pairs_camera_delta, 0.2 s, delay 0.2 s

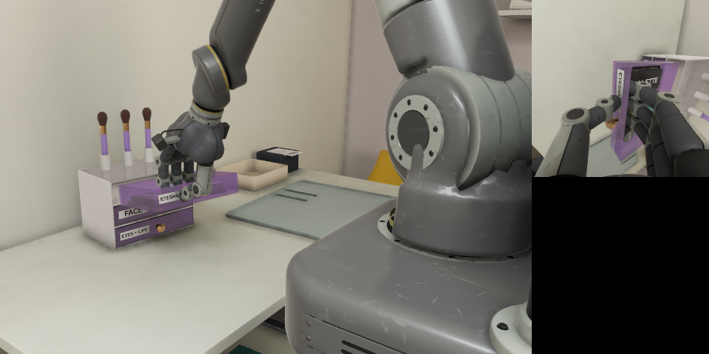R -168 25 995, -32 77 56, -62 -61 49, 0, tips 0 -11 175, 30 11 179, 0 11 178, -30 11 179. Base. Camera 460, 1 -96 -26

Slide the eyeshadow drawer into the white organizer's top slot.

position x=-11 y=-2 z=+13 rotation rx=+1.0 ry=+0.5 rz=-0.3 thumb thumb_x=+0 thumb_y=+26 thumb_z=-15 index index_x=+0 index_y=-18 index_z=-8 middle middle_x=+0 middle_y=-18 middle_z=-9 ring ring_x=+0 ring_y=-19 ring_z=-9 | base forward=+0 left=+0 turn_left=+0.0
